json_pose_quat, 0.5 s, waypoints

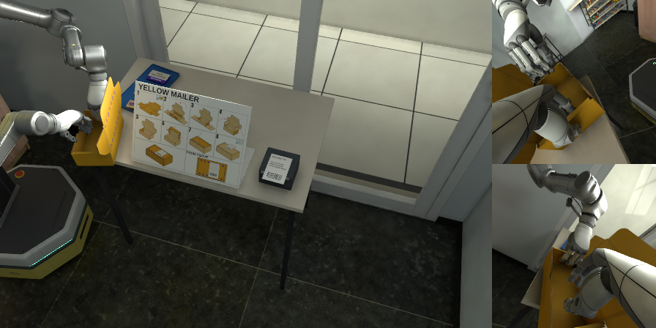R 508 -66 901, 7 11 -99, 41 90 13, 31, tips 15 27 135, 25 74 136, 6 74 135, -11 74 132. L 537 95 836, 7 10 -99, 2 99 11, 3, tips 18 -45 132, 27 -65 136, 5 -64 136, -12 -62 132. Base. Camera 1190 -1081 2090, -5 61 -79, 100 7 -1
{"right": {"position": [0.508, -0.066, 0.901], "rotation": [0.024, 0.214, 0.975, 0.061], "gripper": 0.031, "thumb": [0.015, 0.027, 0.135], "index": [0.025, 0.074, 0.136], "middle": [0.006, 0.074, 0.135], "ring": [-0.011, 0.074, 0.132]}, "left": {"position": [0.537, 0.095, 0.836], "rotation": [0.035, 0.014, 0.998, 0.053], "gripper": 0.003, "thumb": [0.018, -0.045, 0.132], "index": [0.027, -0.065, 0.136], "middle": [0.005, -0.064, 0.136], "ring": [-0.012, -0.062, 0.132]}, "base": [0.000, 0.000, 0.000]}

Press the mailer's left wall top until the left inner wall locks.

{"right": {"position": [0.469, 0.022, 0.897], "rotation": [0.105, 0.452, 0.869, 0.169], "gripper": 0.030, "thumb": [0.014, 0.027, 0.134], "index": [0.025, 0.074, 0.135], "middle": [0.006, 0.075, 0.135], "ring": [-0.011, 0.075, 0.131]}, "left": {"position": [0.537, 0.095, 0.835], "rotation": [0.034, 0.014, 0.998, 0.055], "gripper": 0.000, "thumb": [0.018, -0.082, 0.109], "index": [0.022, -0.046, 0.129], "middle": [0.006, -0.055, 0.132], "ring": [-0.012, -0.058, 0.130]}}
